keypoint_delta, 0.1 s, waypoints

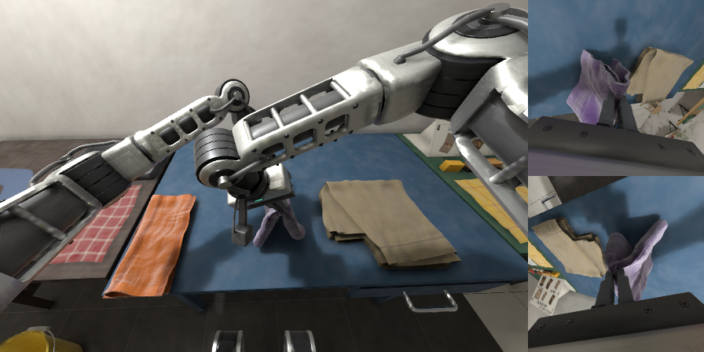R 36 323 233, 45 85 27, -89 46 2, 7. L 31 324 343, 47 87 -15, 88 -46 8, 8. Base. Head 0 45. Camera 1287, 0 71 71, 100 0 0

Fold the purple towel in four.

R501502500495503500503498499 L500500501494502501502498502 B500500500 E503495
